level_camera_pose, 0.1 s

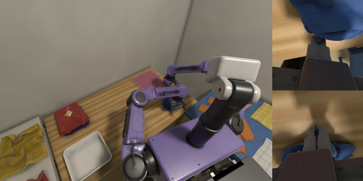R 274 812 777, -1 100 1, 79 0 61, 6. L 291 816 573, -1 100 1, 98 0 21, 3. Base. Camera 865, 1 73 68, 100 -1 0
R569703444499600501579500561006 L573704393499600501598500521003 B500500500

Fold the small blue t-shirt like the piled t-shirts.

R569694443498600502578500563005 L569695392499600502598500521000
